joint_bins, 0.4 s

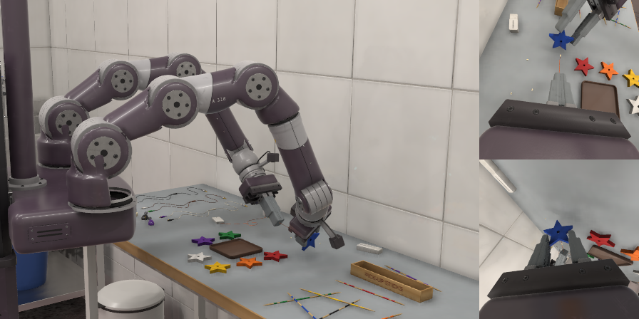R joints 8 58 9 89 89 47 160, 571 -91 60, 35 70 -63, -79 -14 -59, 37. L joints 1 55 17 78 74 49 40, 552 31 64, 15 -73 -67, -98 -21 0, 0. Torso joints 702. Base. Camera -220 -1451 569, 40 89 -21, 91 -41 0

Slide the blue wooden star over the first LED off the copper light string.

136 134 125 121 117 131 134 86 128 128 128 128 128 128 128 4 128 128 128 128
